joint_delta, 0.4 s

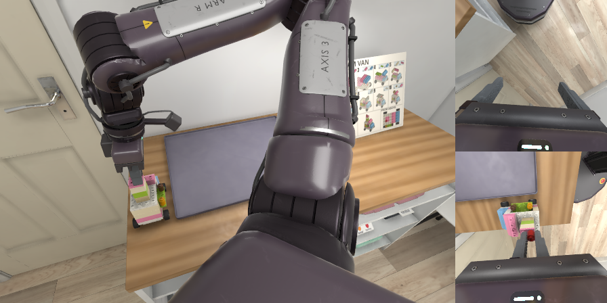R joints -17 130 30 125 -64 32 107, 411 -255 183, 9 8 -99, -70 71 0, 14. L joints 121 21 -115 93 -76 28 159, 504 90 140, 0 0 -100, 0 100 0, 110. Torso joints 629. Base. Head -63 43. Camera 93 -75 545, 33 -65 -69, -89 -45 0

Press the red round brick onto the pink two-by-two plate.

R491498496503507489502486 L499499499497500501499500 B500500500
